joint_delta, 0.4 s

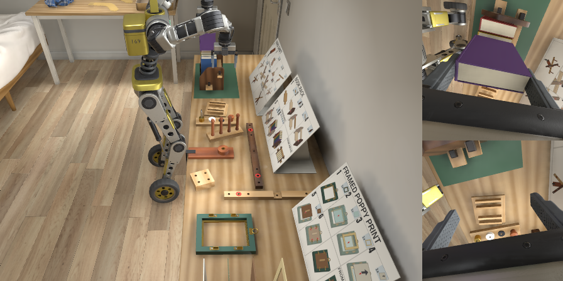R joints 123 32 -127 116 109 -63 -11, 381 -126 219, 0 1 -100, 99 -16 0, 110. L joints 123 37 -100 121 118 -86 -18, 327 104 334, 0 0 -100, 99 -16 0, 94. Torso joints 448. Base. Camera 42 -1730 1068, 13 75 -65, 99 -16 0

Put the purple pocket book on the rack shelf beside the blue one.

R499500499500499501500500 L503363512448521539573487 B500500500
